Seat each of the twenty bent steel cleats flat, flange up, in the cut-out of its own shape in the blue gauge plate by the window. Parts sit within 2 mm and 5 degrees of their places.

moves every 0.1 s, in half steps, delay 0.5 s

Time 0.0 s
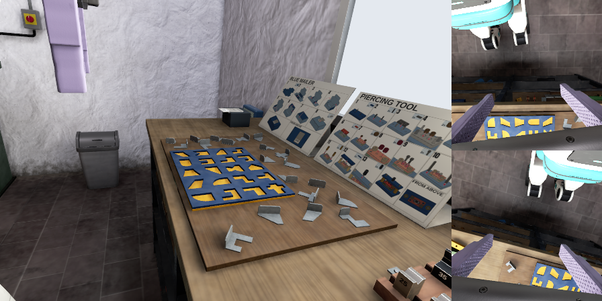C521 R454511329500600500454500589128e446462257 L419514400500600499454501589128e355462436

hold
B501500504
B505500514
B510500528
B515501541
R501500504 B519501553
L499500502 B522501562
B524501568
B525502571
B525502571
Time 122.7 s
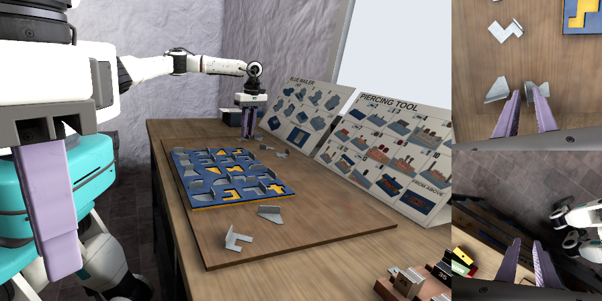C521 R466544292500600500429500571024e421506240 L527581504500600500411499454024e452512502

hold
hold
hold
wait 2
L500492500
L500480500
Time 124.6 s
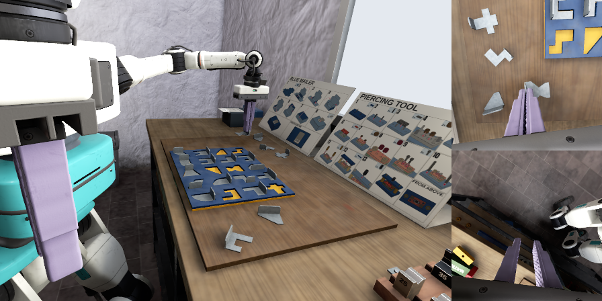C521 R466544292500600500429500571024e421506240 L525570484500600500410500457002e453510502

L485502378498506501500e549472458
L485502388e548474454
L490504414496504501500e537480461
L494506444
L497510474
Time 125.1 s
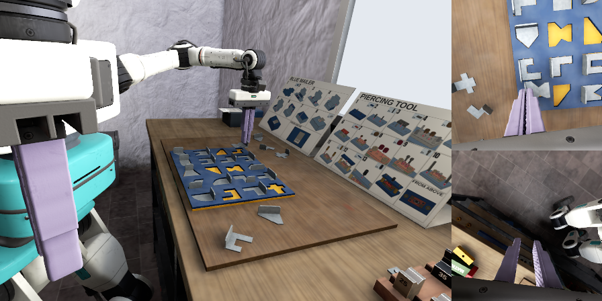C521 R466544292500600500429500571024e421505240 L520570449500600501407501462002e463503494

L500510492
hold
hold
hold
L500506500
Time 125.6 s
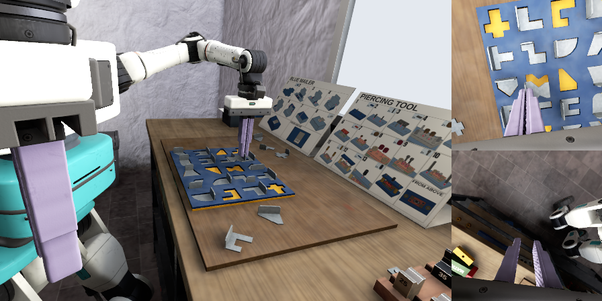C521 R466544292500600500429500571024e421505240 L517572426500600500406500465002e472498485

L500514500
L500520500500502500500
L500522500
L500520500
L500514500
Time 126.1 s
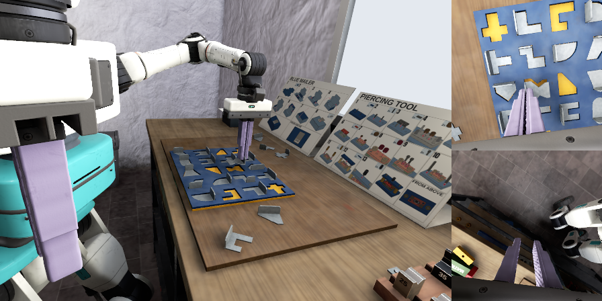C521 R466544292500600500429500571024e421505240 L517573425500600499406500465002e472499485

L500510500
L500506500
hold
L500502500
hold
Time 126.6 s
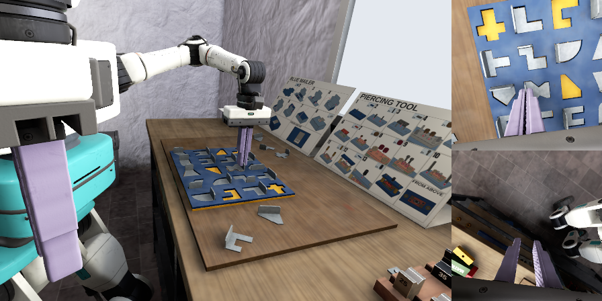C521 R466544292500600500429500571024e421505240 L517579425500600499406500466002e473500485

hold
L500502500500500500523
hold
hold
hold
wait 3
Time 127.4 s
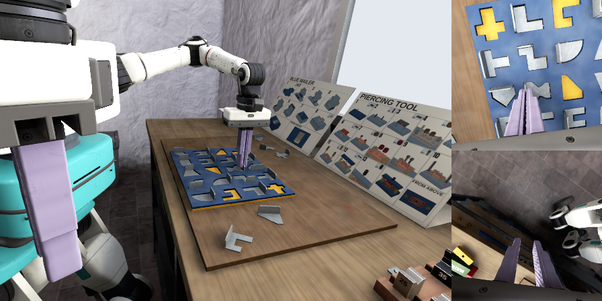C521 R466544292500600500429500571024e421505240 L517579425500600500406500466014e473501485

hold
L500490500
L501480502
L502470506500496500500
L504466515500490500500
L510476539500476500500
L516492562500460500500
L522500585500446500500e467510531
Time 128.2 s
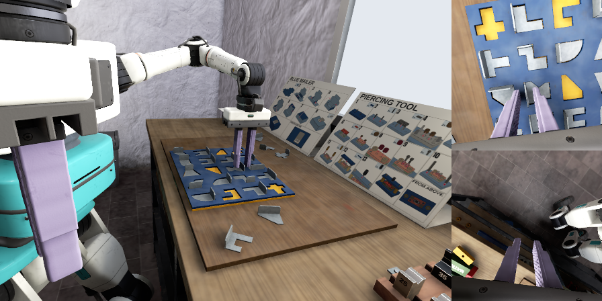C521 R466544292500600500429500571024e421505240 L517578425500600499406500466025e473500485

L529500602500438500500
L530500608502434499500
L528500608502432499500
L528500608500432500500
L531500610500432500500
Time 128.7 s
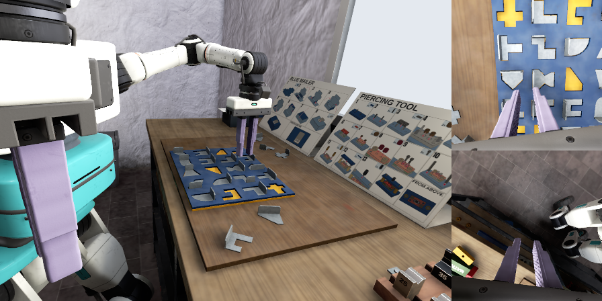C521 R466544292500600500429500571024e421505240 L520572436500600499417500445025e467501491

L531500610502432499500e489504507
L530500608502434499500e498498501
L530500608502434499500e507500496
L530500606502432499500e514496490
L529500602502436499500
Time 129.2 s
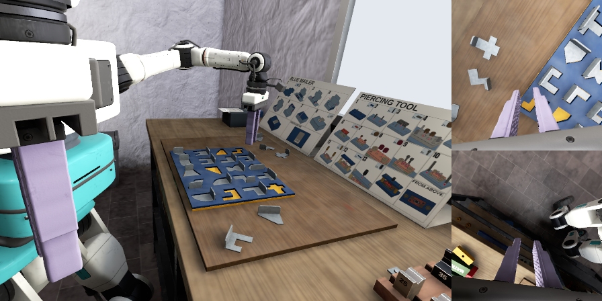C521 R466544292500600500429500571024e421505240 L528572466500600499467499406025e459506498

L527500594502442499500
L522504569502456499500
L516510543504472499500
L510512522504486499500
L504512507
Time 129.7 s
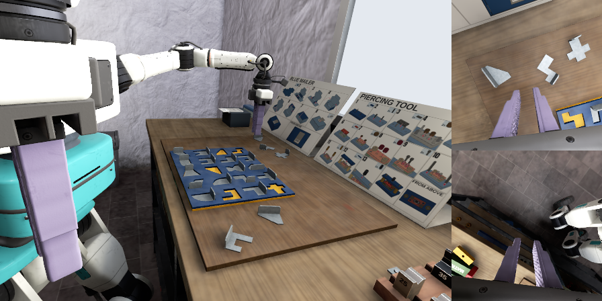C521 R466544292500600500429500571024e421505240 L536572496500600499532499405025e462506496

L502508501e497510503
hold
hold
L499500498
hold
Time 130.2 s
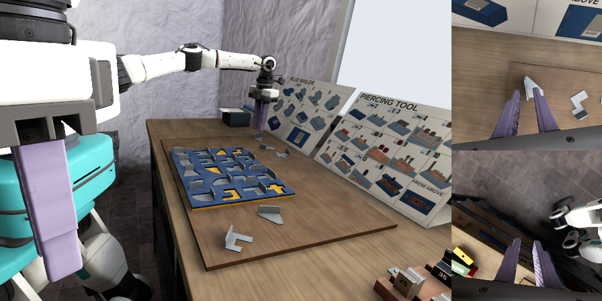C521 R466544292500600500429500571024e421505240 L540575510500600500559500419025e467507492

L500502500
L502512499
L502522499
L500524500
L498520501
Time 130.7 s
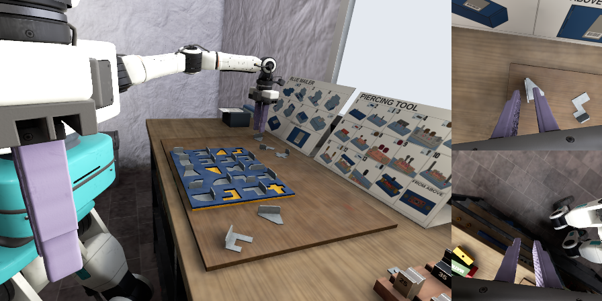C521 R466544292500600500429500571024e421505240 L540575510500600501559500419025e467508493

L500512500
hold
hold
hold
L500500500498502501476
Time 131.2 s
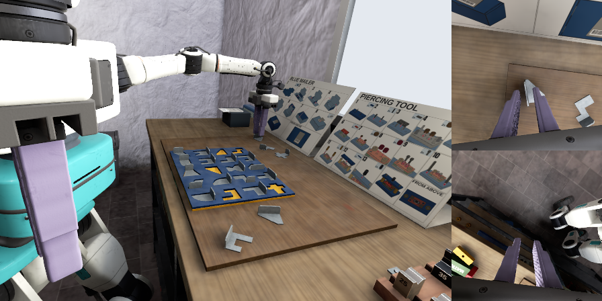C521 R466544292500600500429500571024e421505240 L540580510500600501559500419025e467509493

hold
L500500500500500500500
hold
hold
hold
hold
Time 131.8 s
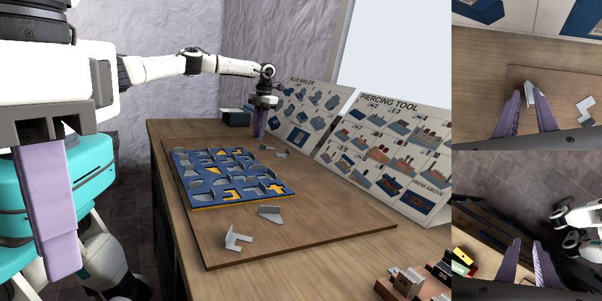C521 R466544292500600500429500571024e421505240 L540581510500600500558500419025e468510493

hold
L500492500
L500480500
L499462498
L498452494500502500500
L493462481500510500500
L484478463500522500500
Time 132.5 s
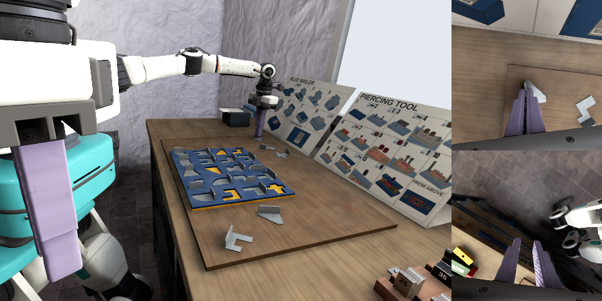C521 R466544292500600500429500571024e421505240 L540580510500600500558500419002e467510493

L472490439500536500500
L461498415500550500500
L455500400500558500500
L453500392501562502500
L453500390499564502500
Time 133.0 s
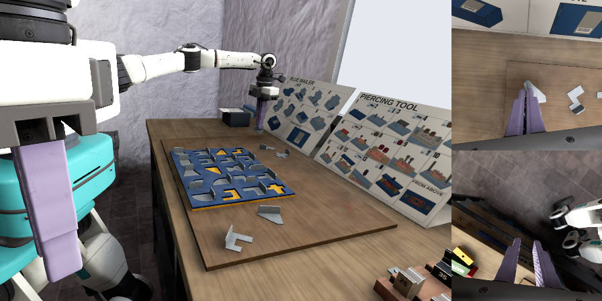C521 R466544292500600500429500571024e421505240 L539571506500600500551500414002e464507495

L451502391499564502500e489498505
L451502391498562501500e494492502
L452500388498562501500
L452500388497564503500
L452502388499564502500
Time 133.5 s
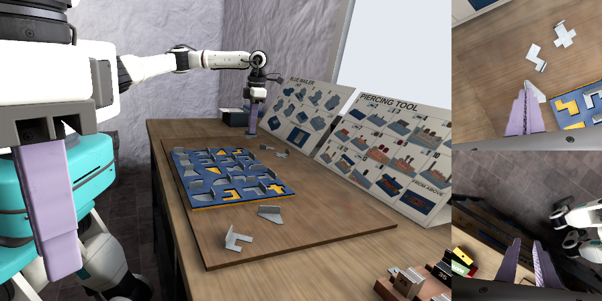C521 R466544292500600500429500571024e421505240 L527570479501600501498501400002e455509501

L450502389499564502500
L450500389499564502500e538472471
L454502394499560502500e542468464
L458502403499554502500e544474462
L468506426499542502500e535482468
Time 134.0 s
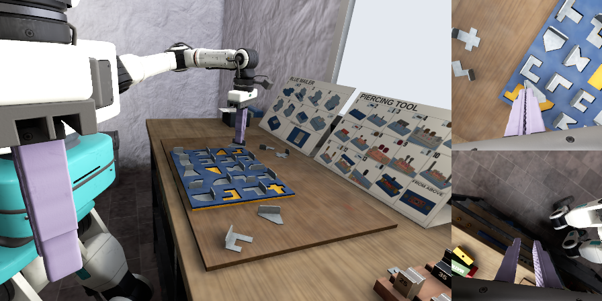C521 R466544292500600500429500571024e421505240 L513570449501600501442501419002e457507499

L481508451498528501500
L490510476498514501500
L498510492
L499506498
L500502500498500501500
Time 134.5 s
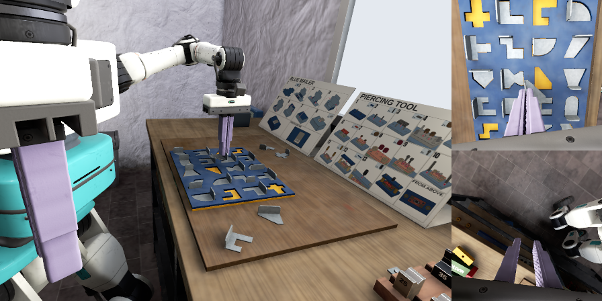C521 R466544292500600500429500571024e421505240 L501571422500600501408501460002e468500489

hold
hold
L500506500
L500514500
L498518501
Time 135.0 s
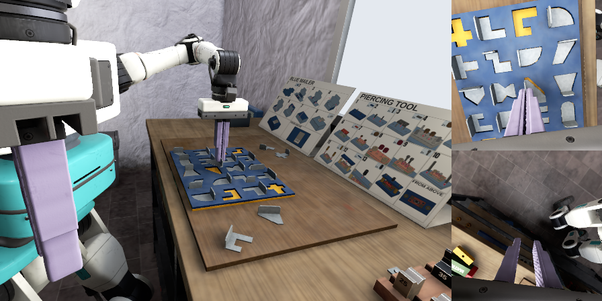C521 R466544292500600500429500571024e421505240 L500573419500600500406500466002e470500488

L498520501
L500520500
L502516499
L502510499
L500506500
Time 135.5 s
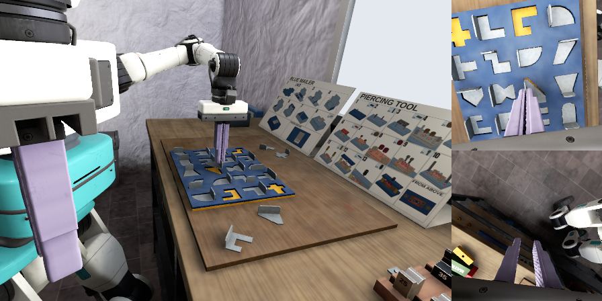C521 R466544292500600500429500571024e421505240 L500575419500600499406500466002e470501488

hold
hold
L500502500500500500523
hold
hold
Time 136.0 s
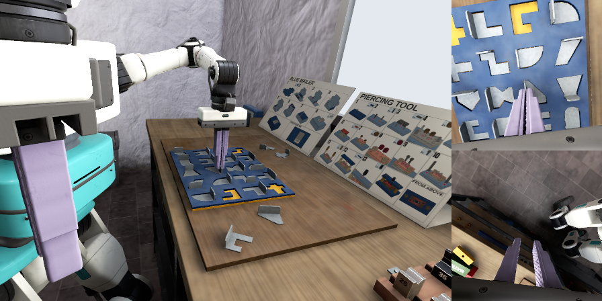C521 R466544292500600500429500571024e421505240 L500579419500600499406500466002e471502488

hold
hold
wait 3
L500490500
L500480500
L500470494500494500500
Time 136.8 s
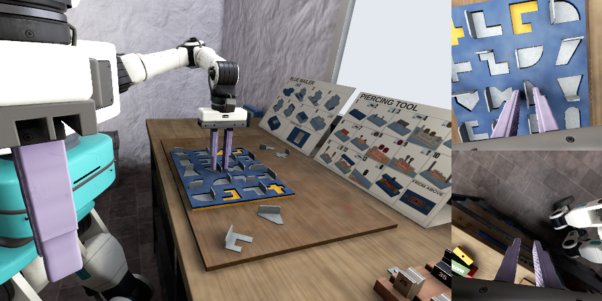C521 R466544292500600500429500571024e421505240 L500579419500600500406500466025e471502488

L502466485500484500500
L504476462500462500500e521470470
L505492439500440500500e538466447
L509500415500418500500e551466425
L509500400498400501500e551464410
L510500394498392501500e546464401
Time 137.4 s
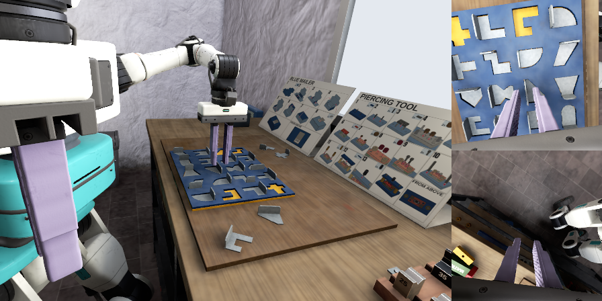C521 R466544292500600500429500571024e421505240 L500573418500600499408500460025e471500487

L511500392498392499500e539468395
L511500392498392499500e530472393
L509500392498390499500e521476391
L509500392498390501500e512480389
L510500394498392501500
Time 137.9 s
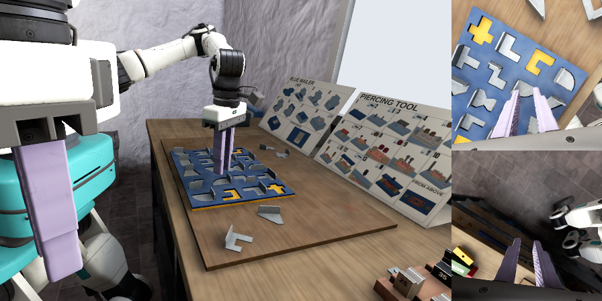C521 R466544292500600500429500571024e421505240 L503572394500600500466500406025e484490465

L511500398498398499500
L509500409498408499500
L507506430498430499500
L505510455499452498500
L503512479500476500500
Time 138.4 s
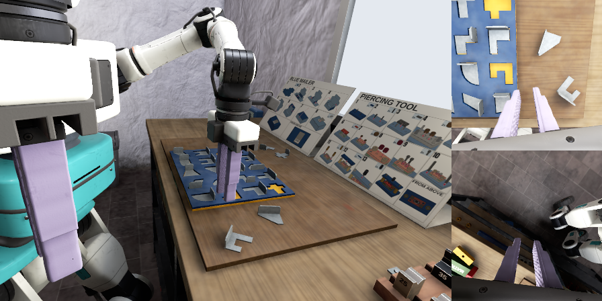C521 R466544292500600500429500571024e421505240 L505572364500600501564501423025e489484434

L500512492498492501500
L499508498
hold
hold
L501512502
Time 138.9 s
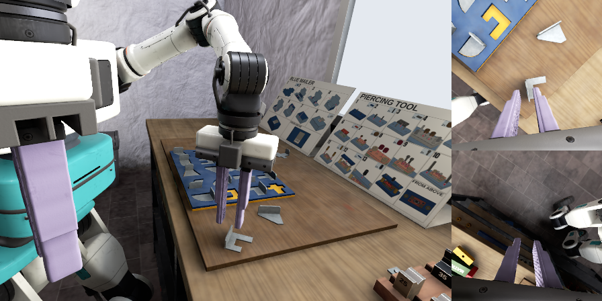C521 R466544292500600500429500571024e421505240 L507574347500600501596500471025e488484416

L501524502
L501526502
L502520499
L500512500
L500504500
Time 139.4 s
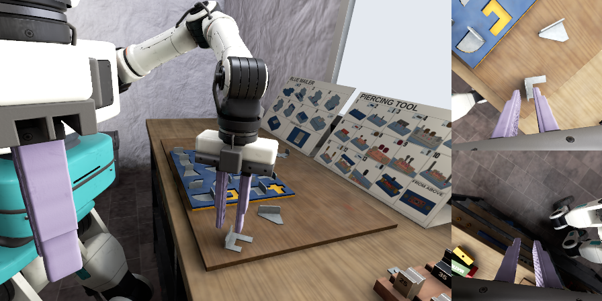C521 R466544292500600500429500571024e421505240 L507576347500600500596500472025e488485416

hold
hold
L500500500500500500476
hold
hold
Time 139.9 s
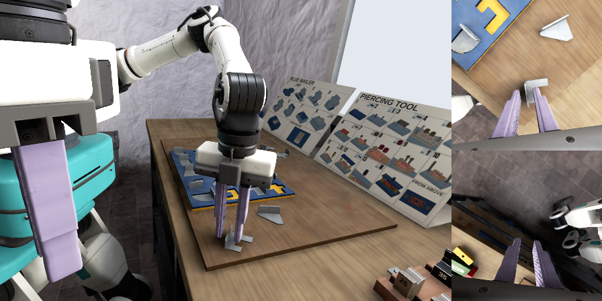C521 R466544292500600500429500571024e421505240 L507581347500600500596500472025e489487415

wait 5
L500490500
L500480500
L500464500
L501452502500504500500
L503460510500516500500
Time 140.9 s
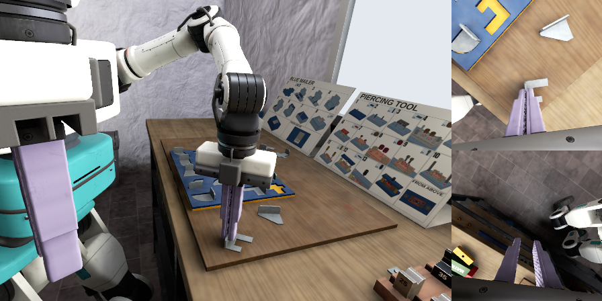C521 R466544292500600500429500571024e421505240 L507581347500600500596500472002e489487415

L503480520500532500500
L505494534500556500500
L507498544502578499500
L507500550502592499500
L508500554501598502500
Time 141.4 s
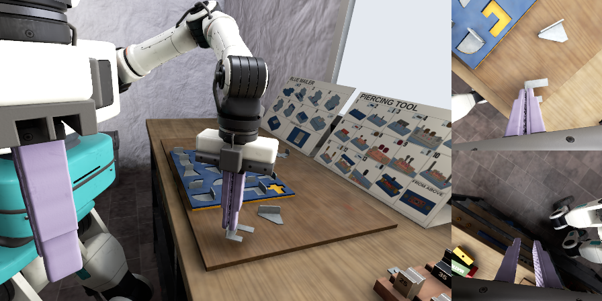C521 R466544292500600500429500571024e421505240 L507572347500600500595500469002e487483418

L508500556501600502500
L508500556502600499500
L508500556502600499500e500514556
L508500556502600499500e498514554
L508500556501600502500e498518554
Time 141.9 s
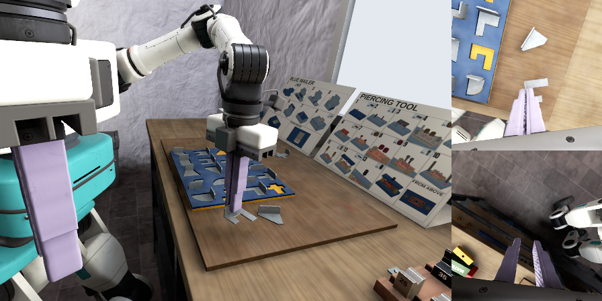C521 R466544292500600500429500571024e421505240 L509571359500600500555500416002e491486431

L506500554501598502500
L507500552502594499500
L506502548502588499500
L505504536500566500500
L504508524500542500500
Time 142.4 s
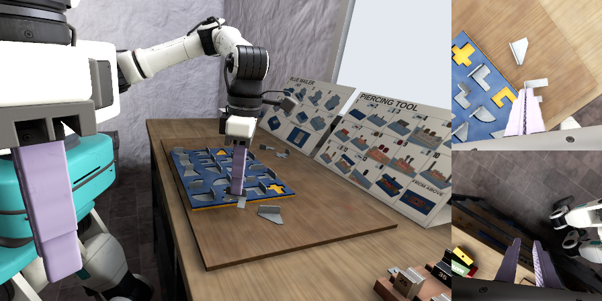C521 R466544292500600500429500571024e421505240 L511571374500600500462500407002e491491447

L501510512502522501500
L501510504502508501500
hold
hold
hold
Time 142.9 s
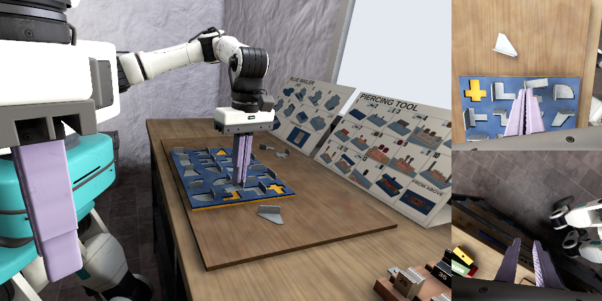C521 R466544292500600500429500571024e421505240 L513571387500600499409500459002e489496458

L499506498
L498514499
L498520501
L501522502
L500520500498502501500
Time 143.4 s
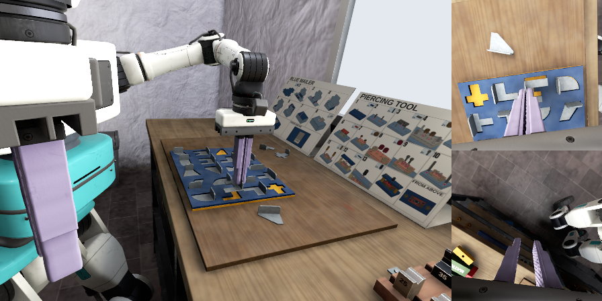C521 R466544292500600500429500571024e421505240 L513573388500600501406500465002e490497458

L500516500
L500510500499500498500
L500506500
hold
L500502500
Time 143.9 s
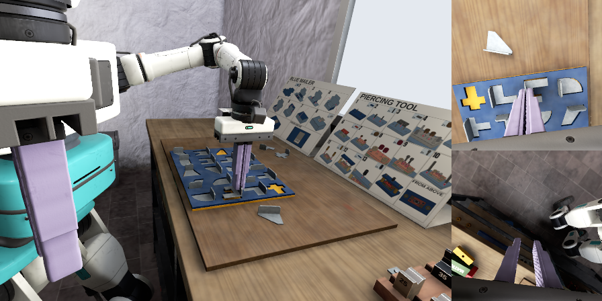C521 R466544292500600500429500571024e421505240 L513578387499600500406500466002e491500458

hold
hold
L500502500500500500523
hold
hold
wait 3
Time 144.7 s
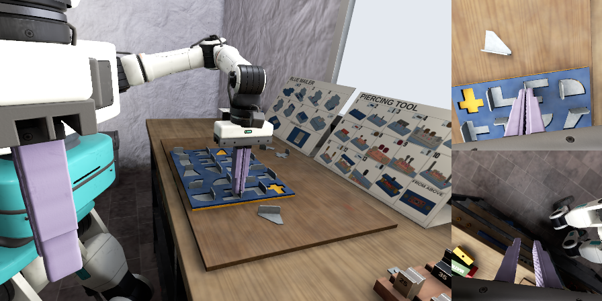C521 R466544292500600500429500571024e421505240 L513579387500600500406500466002e491500459

hold
hold
L500490500e498488499
L500480500
L503468497500494500500
L509464494500484500500
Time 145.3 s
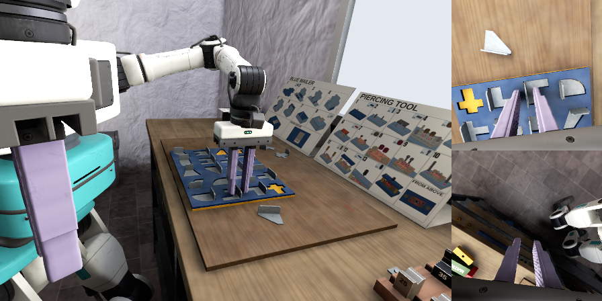C521 R466544292500600500429500571024e421505240 L513580388500600500406500466025e491500459

L518476483500462500500
L529492470500438500500
L541500460500416500500
L548500454500402500500e512490437
L548500452500400500500e509490433
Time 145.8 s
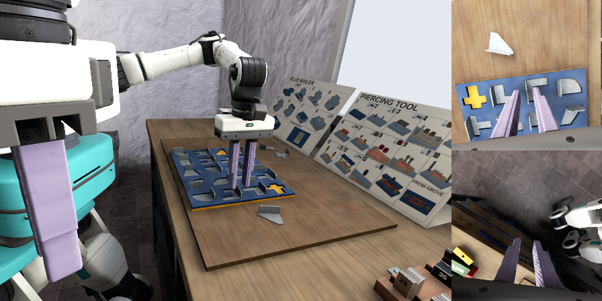C521 R466544292500600500429500571024e421505240 L514573387500600500408500461025e490497458

L547500457499406498500
L535506468499428498500
L522512480498452499500
L512512489498476499500
L505512497499492498500
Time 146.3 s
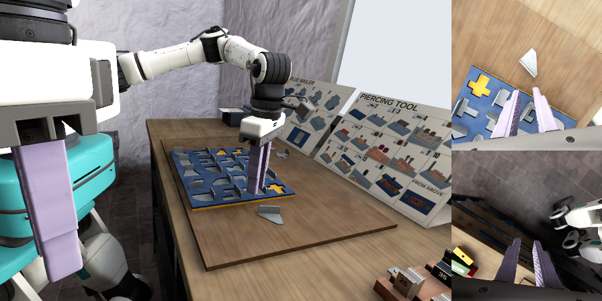C521 R466544292500600500429500571024e421505240 L525572376499600500464500407025e493495443

L500508500
hold
L500500500
hold
L500502500
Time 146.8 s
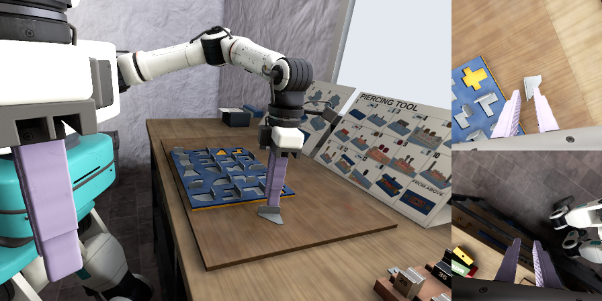C521 R466544292500600500429500571024e421505240 L531575371500600500505500400025e494496436

L500512500
L499522502
L499524502
L501520502
L502512499
hold
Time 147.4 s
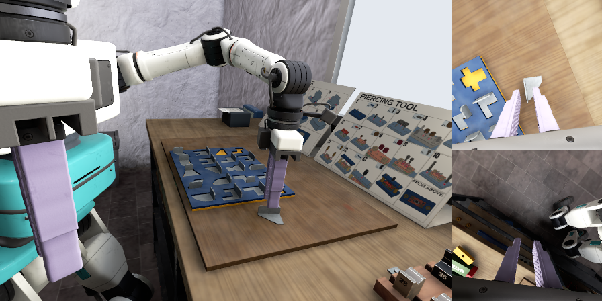C521 R466544292500600500429500571024e421505240 L530576371500600500504500400025e494497436

hold
hold
L500500500500502500476
hold
hold
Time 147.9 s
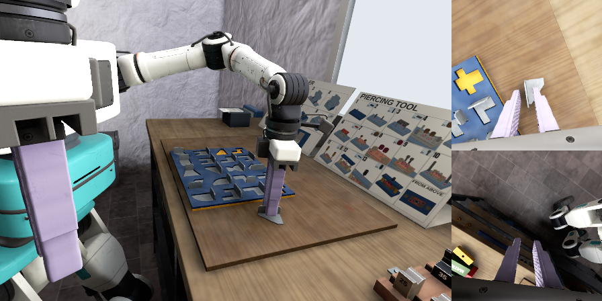C521 R466544292500600500429500571024e421505240 L530581371500600500504500400025e495499436

hold
hold
hold
hold
hold
L500492500
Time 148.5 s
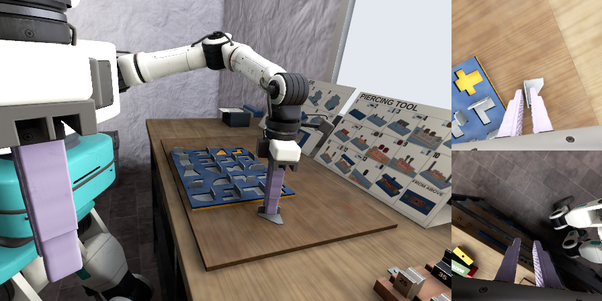C521 R466544292500600500429500571024e421505240 L530581371500600500503500400002e495499436

L500480500
L500462500
L497452505
L493462520501508502500
L487480538501516502500
L481492569500528500500
L473496594500540500500
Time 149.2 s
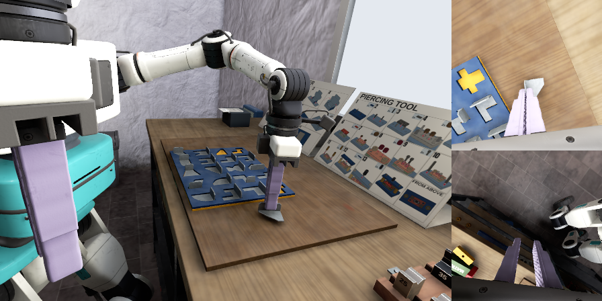C521 R466544292500600500429500571024e421505240 L530576371500600500503500400002e494497436

L467500610500546500500e466496608
L464500617500548500500
L463500619502550501500
L465500621502550501500
L465500619502550501500
